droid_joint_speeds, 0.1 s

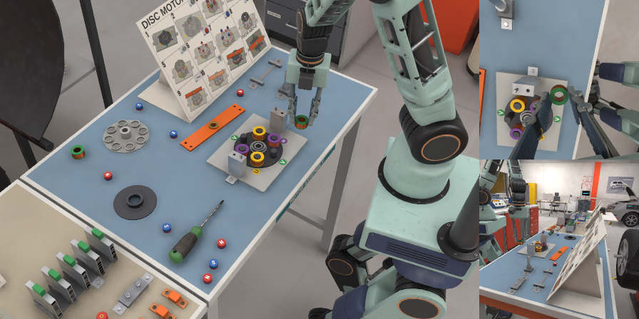R joints -24 22 -59 134 31 38 22, 318 -162 93, 0 0 -100, -99 -15 0, 33. Torso joints 388. Base. Camera 122 829 1039, 23 -63 -75, -94 -35 1

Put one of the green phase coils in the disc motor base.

[-0.67, 0.14, -0.02, -0.08, 0.15, 0.09, 1.07, 0.83, -0.001, 0.000, 0.000, 0.00]
